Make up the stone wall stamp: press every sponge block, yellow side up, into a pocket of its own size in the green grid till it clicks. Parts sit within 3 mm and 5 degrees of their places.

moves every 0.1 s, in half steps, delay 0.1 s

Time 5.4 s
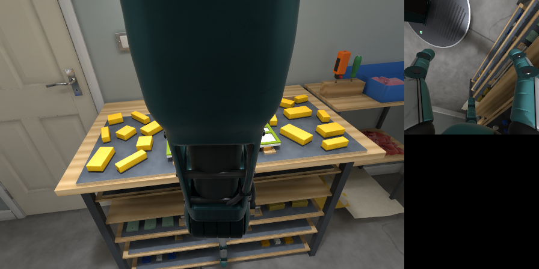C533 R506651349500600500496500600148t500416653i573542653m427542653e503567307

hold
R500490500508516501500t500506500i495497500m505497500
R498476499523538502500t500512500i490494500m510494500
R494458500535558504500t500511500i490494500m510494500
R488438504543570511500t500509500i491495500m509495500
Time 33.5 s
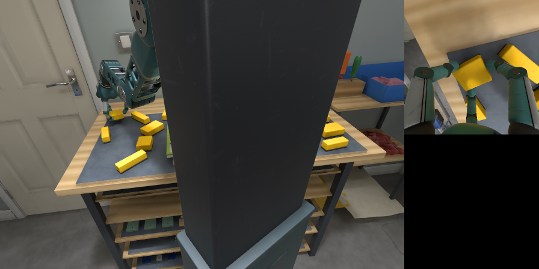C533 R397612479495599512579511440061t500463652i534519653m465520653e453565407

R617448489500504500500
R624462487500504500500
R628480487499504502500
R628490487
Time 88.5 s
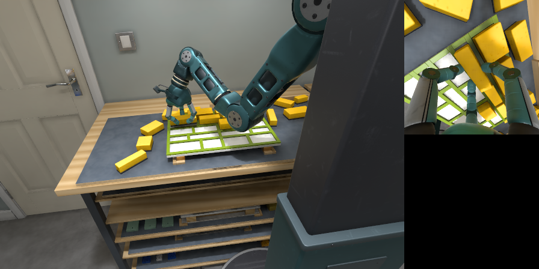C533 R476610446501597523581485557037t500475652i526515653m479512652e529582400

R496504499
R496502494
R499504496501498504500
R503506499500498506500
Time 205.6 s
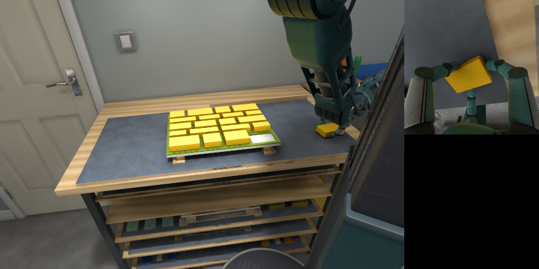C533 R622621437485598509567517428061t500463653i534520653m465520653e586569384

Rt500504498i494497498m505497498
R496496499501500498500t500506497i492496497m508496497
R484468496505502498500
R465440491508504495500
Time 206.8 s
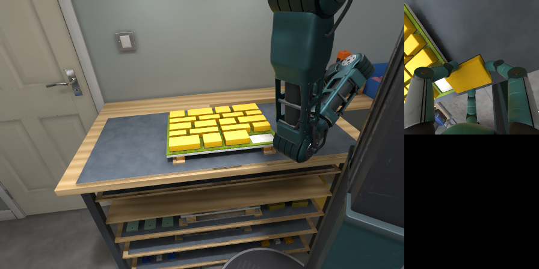C533 R577604426483597520552526419060t500463652i533519653m465520652e551585364

R385506471507498505500
R397510473508492503500
R425518479506490500500
R455522488504492499500
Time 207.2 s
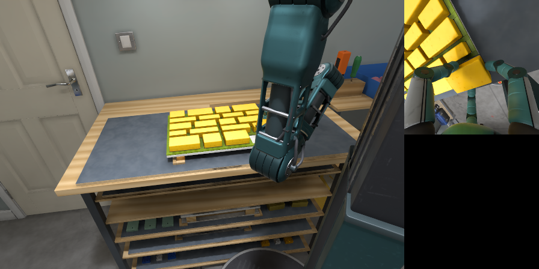C533 R555606420481595523555530422060t500463652i533519653m465520652e535585350

R481516495502494501500
hold
hold
hold
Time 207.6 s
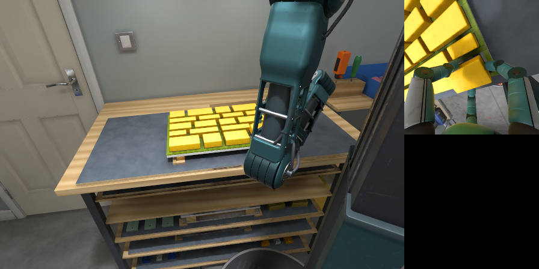C533 R552608420480595524557531424060t500463652i533519653m465520652e534585347

hold
R501508504497502501500
R500518506493504502500
R501518504
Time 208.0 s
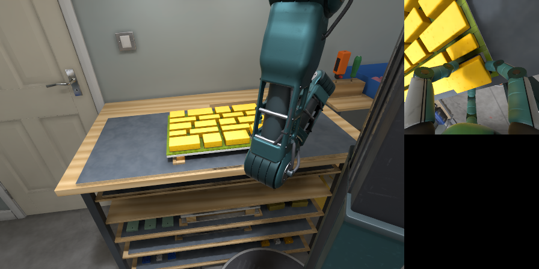C533 R552610420480595522556529422060t500463652i533519653m465520652e534585348

R501512503
R503506497
R504502495501500498500
R501502496502500494500
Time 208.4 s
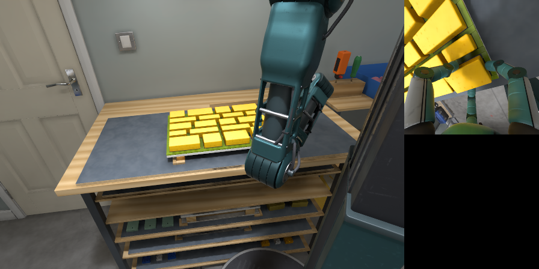C533 R553611420480596521556529422060t500463652i533519653m465520652e534585347

R498504499502502490500
R498504499
Rt500505499i493497498m507495498
hold
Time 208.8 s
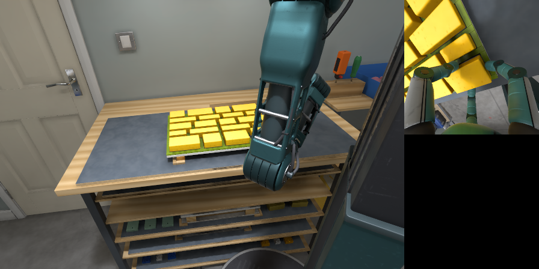C533 R553612420484596522556527422060t500463652i533519652m465520652e533584345

hold
Rt500503499i497499499m503498499
R499500497501500498500t500501500i500500501m500500501
Rt500499500i501500500m499501500
Rt500499500i501501500m499501500
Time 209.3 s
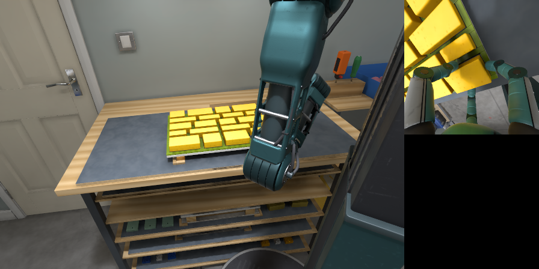C533 R553612420485596522557527422062t500461652i534520653m465520653e532584345

Rt500498500i502501500m498501500
R500496500t500498500i502501500m497501500
R500474500t500497500i502501500m499501500
R501454504499500502500
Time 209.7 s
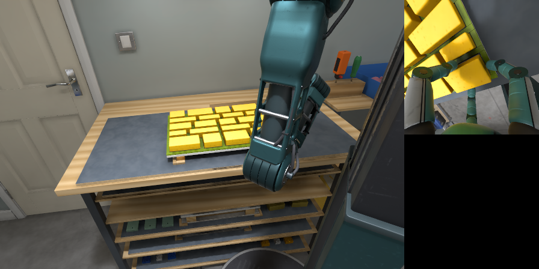C533 R553611420485596522556527422067t500459652i536521653m463521653e533584346

R502460518
R505482534
R507498545
R508504550
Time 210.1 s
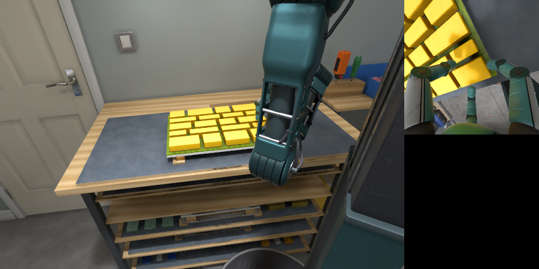C533 R553605424484596522556527422069t500457652i537521653m463522653e539586352

R505512534
R502518511
R500514500
hold
